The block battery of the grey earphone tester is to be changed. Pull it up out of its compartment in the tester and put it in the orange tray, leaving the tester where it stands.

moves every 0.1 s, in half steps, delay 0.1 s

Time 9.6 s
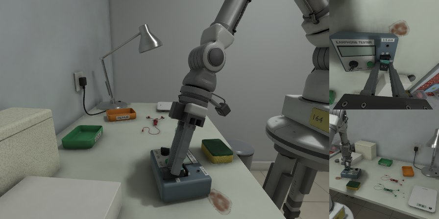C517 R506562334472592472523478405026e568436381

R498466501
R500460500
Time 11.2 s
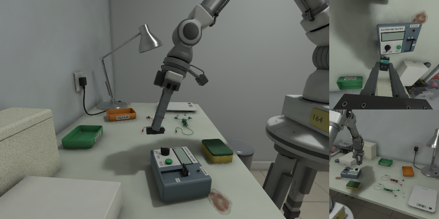C517 R495548362470593479510481402026e574431394

R451494618506514500500
R449496619508514500500
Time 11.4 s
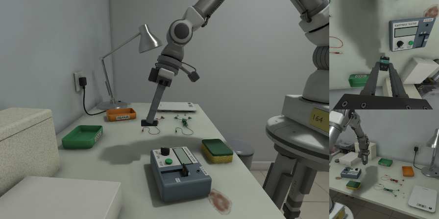C517 R490547373469593482506483402026e573431398

R449498621508516500500
R449500619508516500500
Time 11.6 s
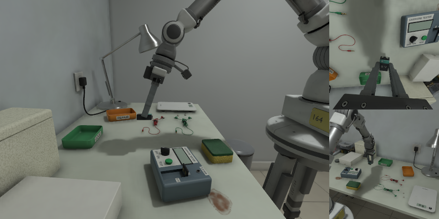C517 R485547384468594486501486401026e572433401

R449500621506514500500
R449504619506514500500
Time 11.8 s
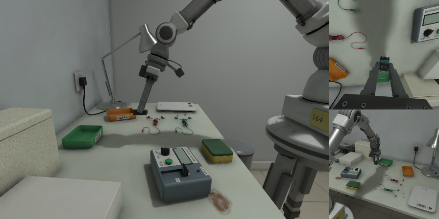C517 R481547396468594490496488401026e570435404

R449506619506514500500
R448510617507516502500
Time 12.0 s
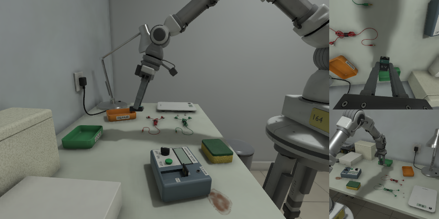C517 R476547407468594493492490401026e568438408

R449512621507516502500
R451514618506514500500
